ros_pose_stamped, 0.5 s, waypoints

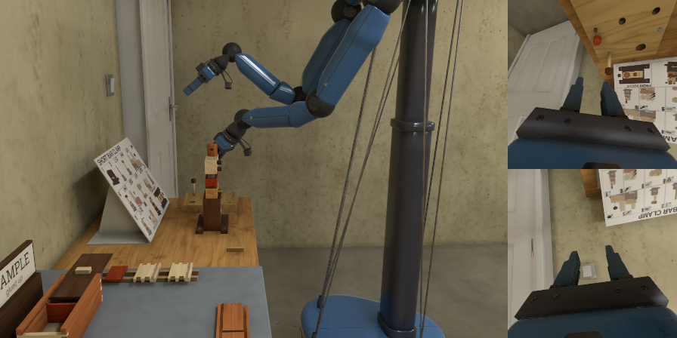R 683 -217 435, 76 0 -65, 0 100 0, 48. L 595 -161 168, 56 -31 -76, 49 87 1, 34. Base. Camera 499 1584 540, -4 -97 -23, -100 4 0
right_pose: {position: {x: 0.6832, y: -0.2165, z: 0.4348}, orientation: {x: 0.002, y: 0.907, z: 0.000, w: 0.421}}
right_gripper: {position: 0.0480}
left_pose: {position: {x: 0.5947, y: -0.1613, z: 0.1678}, orientation: {x: 0.241, y: 0.908, z: -0.085, w: 0.332}}
left_gripper: {position: 0.0338}
base: {forward: 0.0000, left: 0.0000, turn_left: 0.000}

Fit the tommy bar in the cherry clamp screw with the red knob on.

right_pose: {position: {x: 0.6834, y: -0.2170, z: 0.3559}, orientation: {x: 0.002, y: 0.907, z: 0.000, w: 0.421}}
left_pose: {position: {x: 0.5995, y: -0.1639, z: 0.0789}, orientation: {x: 0.240, y: 0.908, z: -0.085, w: 0.332}}
base: {forward: -0.0001, left: -0.0001, turn_left: 0.000}
